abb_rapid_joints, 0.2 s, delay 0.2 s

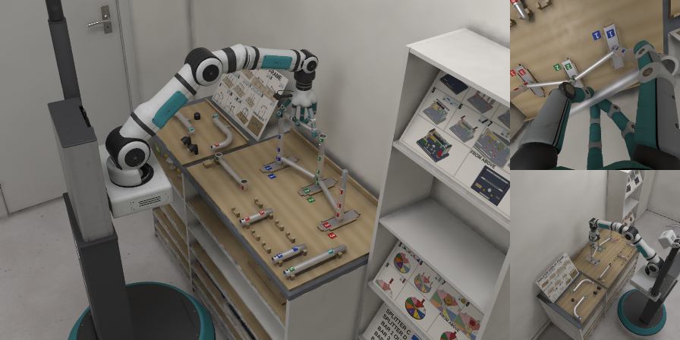R joints -6 46 61 0 73 -15, 735 73 266, -1 0 -100, 93 36 -1, 12, tips 0 -16 146, 89 -29 145, 6 11 145, -7 11 145, -89 -29 145. Torso joints 675. Base. Camera -228 -1590 1488, 34 72 -60, 91 -42 1
MoveAbsJ [-6.0,45.9,61.1,0.3,73.4,-15.5], vmax, fine, tool0;
g_MoveTo 12.1;
Set_thumb [0.0,-16.5,145.7];
Set_index [89.2,-29.0,145.2];
Set_middle [6.4,10.9,144.8];
Set_ring [-7.4,10.8,144.9];
Set_little [-88.6,-28.5,145.0];
Set_torso [675.4];
Set_base [0.0,0.0,0.0];

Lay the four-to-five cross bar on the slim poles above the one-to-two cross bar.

MoveAbsJ [-6.0,46.9,62.2,0.2,71.3,-15.4], vmax, fine, tool0;
g_MoveTo 12.3;
Set_thumb [0.0,14.5,122.2];
Set_index [89.2,-28.9,145.2];
Set_middle [0.3,-16.1,125.8];
Set_ring [-3.2,-12.2,130.7];
Set_little [-89.3,-28.7,145.0];
